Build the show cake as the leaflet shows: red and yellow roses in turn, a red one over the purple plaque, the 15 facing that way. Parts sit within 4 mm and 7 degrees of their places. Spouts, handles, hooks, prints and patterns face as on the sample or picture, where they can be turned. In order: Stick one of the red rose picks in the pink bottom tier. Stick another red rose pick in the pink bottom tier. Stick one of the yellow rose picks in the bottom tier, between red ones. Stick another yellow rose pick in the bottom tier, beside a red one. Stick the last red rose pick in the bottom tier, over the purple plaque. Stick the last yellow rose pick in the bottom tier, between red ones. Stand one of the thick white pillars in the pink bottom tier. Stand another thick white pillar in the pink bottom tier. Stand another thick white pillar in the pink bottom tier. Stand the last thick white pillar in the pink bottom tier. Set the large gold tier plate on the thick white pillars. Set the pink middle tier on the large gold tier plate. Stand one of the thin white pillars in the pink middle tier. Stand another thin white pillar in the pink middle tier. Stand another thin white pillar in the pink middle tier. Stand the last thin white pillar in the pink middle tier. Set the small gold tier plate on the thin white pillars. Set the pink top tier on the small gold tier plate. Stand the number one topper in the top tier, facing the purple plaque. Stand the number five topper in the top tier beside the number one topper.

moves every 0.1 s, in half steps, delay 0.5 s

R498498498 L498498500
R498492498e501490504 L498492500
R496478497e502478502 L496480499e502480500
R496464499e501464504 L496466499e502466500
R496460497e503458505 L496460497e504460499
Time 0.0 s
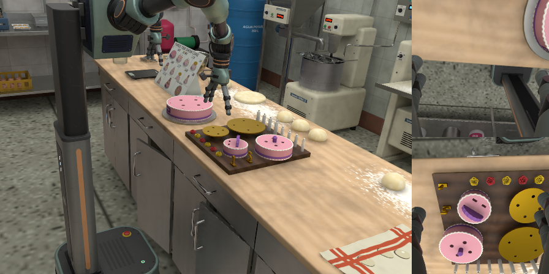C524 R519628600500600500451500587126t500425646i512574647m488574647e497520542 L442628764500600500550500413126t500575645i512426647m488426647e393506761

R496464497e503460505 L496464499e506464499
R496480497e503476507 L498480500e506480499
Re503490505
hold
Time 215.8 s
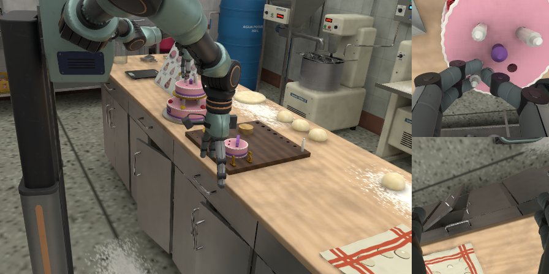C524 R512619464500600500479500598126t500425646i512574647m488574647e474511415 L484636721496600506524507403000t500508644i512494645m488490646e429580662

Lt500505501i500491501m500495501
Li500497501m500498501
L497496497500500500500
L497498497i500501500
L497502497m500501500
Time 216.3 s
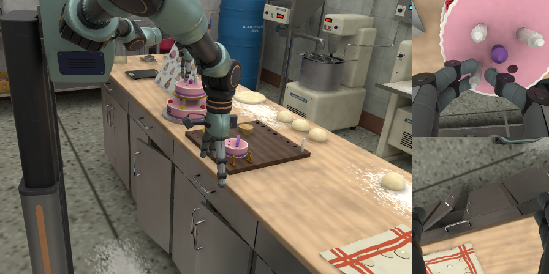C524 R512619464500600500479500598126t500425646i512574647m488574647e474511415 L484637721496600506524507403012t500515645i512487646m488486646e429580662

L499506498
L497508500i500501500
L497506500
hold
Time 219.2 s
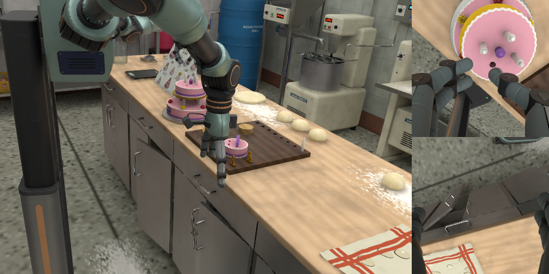C524 R512619464500600500479500598126t500425646i512574647m488574647e474511415 L481617721500600500595500469018t500518645i512483647m488483647e424572667

B511501461
B513501453
B516502444
B518502436
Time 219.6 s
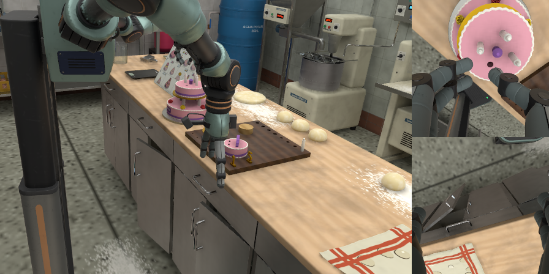C524 R512619463500600500480500598126t500425646i512574647m488574647e474511414 L484617720500600500595500468018t500518645i512483647m488483647e425573667

B520502429
B521501425
B522501424
B522502422
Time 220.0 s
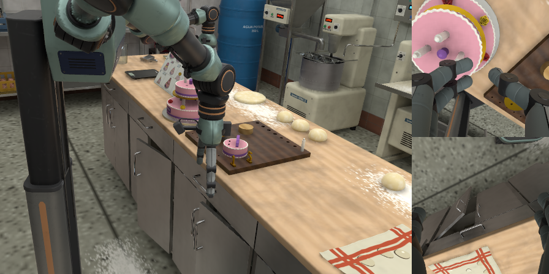C524 R507619452500600500493500600126t500425646i512574647m488574647e465510409 L512618710500600500590500456018t500518645i512483647m488483647e445573665

B521502424
B521501427
B519501433
B518502436
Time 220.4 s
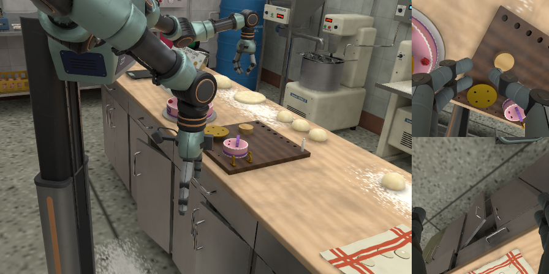C524 R496619434500600500514500599126t500425646i512574647m488574647e445511401 L557618685500600500578500438018t500518645i512483647m488483647e479573657

B515502446
B512501455
B510501465
B507501475
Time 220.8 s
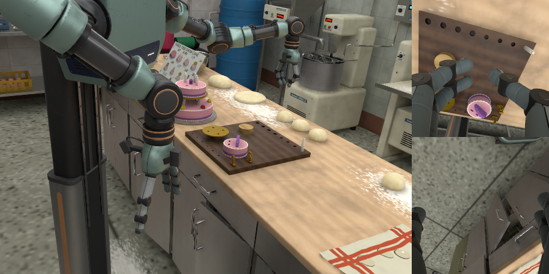C524 R480619418500600500537500593126t500425646i512574647m488574647e423511398 L597618648499600500562500422018t500518645i512483647m488483647e515573639

B504501486
hold
hold
hold
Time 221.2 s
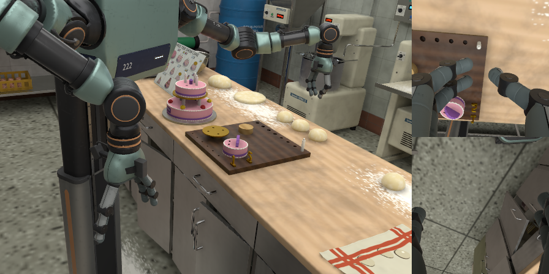C524 R467619409500600500551500586126t500425646i512574647m488574647e406511399 L619618618499600500549500413018t500518645i512483647m488483647e538573620

hold
hold
hold
L494512502
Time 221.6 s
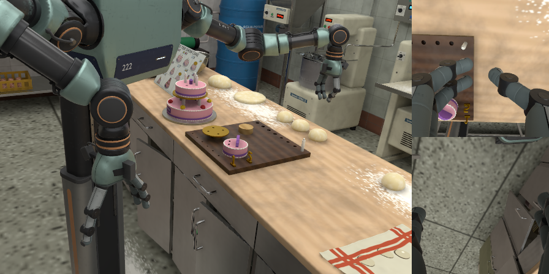C524 R464619408500600500554500584126t500425646i512574647m488574647e401511400 L623617611500600500546500411018t500518645i512483647m488483647e545572614

L488528505
L479544508
L473558512
L469572514
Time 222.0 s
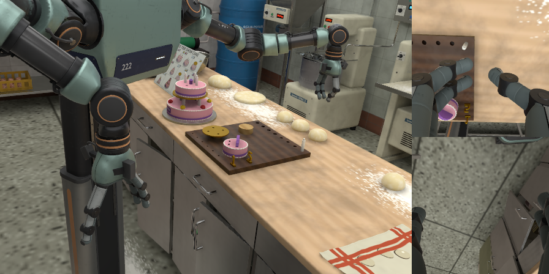C524 R464619408500600500554500584126t500425646i512574647m488574647e402511400 L623617611500600500546500411018t500518645i512483647m488483647e545573614

L469582514
L471584512
L475586508
L482578505
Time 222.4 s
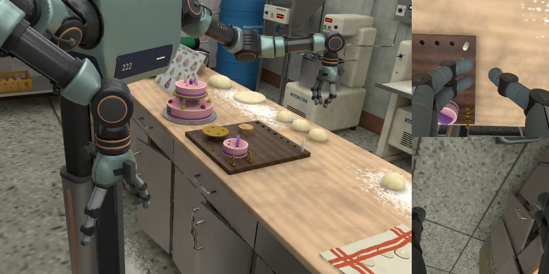C524 R464619408500600500554500584126t500425646i512574647m488574647e402511400 L620625612500600500546500411018t500518645i512483647m488483647e542574617

L488566503500498500500
L494550502
L496532500
L496516502
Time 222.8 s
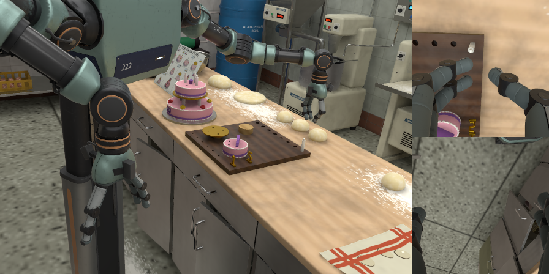C524 R464619408500600500554500584126t500425646i512574647m488574647e402511400 L614644615500600500546500411018t500518645i512483647m488483647e536578621

hold
hold
L498496500
L498498502
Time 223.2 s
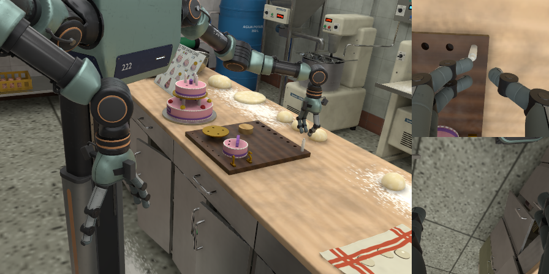C524 R464619408500600500554500584126t500425646i512574647m488574647e402511400 L613657616499600500547500412018t500518645i512483647m488483647e534584617

L499508508
L501520512500500498500
L499530510500498498500
L500538506
L498534502
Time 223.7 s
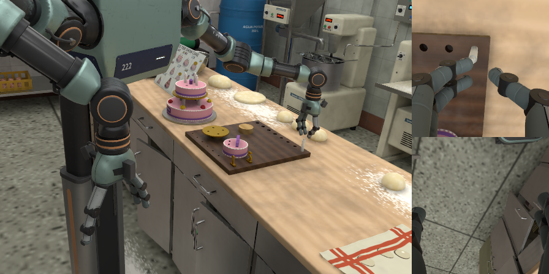C524 R464619408500600500554500584126t500425646i512574647m488574647e402511400 L612659616499600500547500411018t500518645i512483647m488483647e534585616

L498522502
L496510500
L498502500
hold
